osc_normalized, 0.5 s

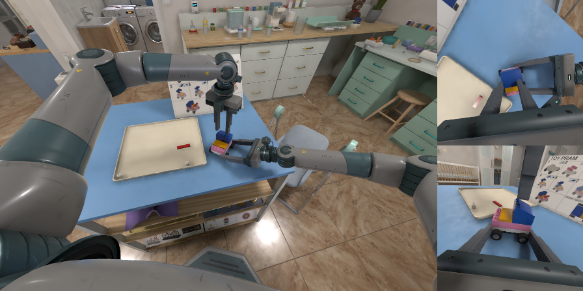R 594 67 821, 25 91 -34, 96 -27 0, 95. L 619 97 919, 0 1 -100, -32 -95 0, 38. Base. Head 12 49. Camera 133 15 1378, 64 13 -75, 20 -98 0

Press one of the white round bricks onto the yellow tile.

[-0.001, 0.002, 0.001, 0.000, 0.000, 0.000, -0.33, -0.515, 0.491, -0.065, -0.006, 0.001, -0.693, 0.54, 0.000, 0.000, 0.000, 0.000, 0.000]
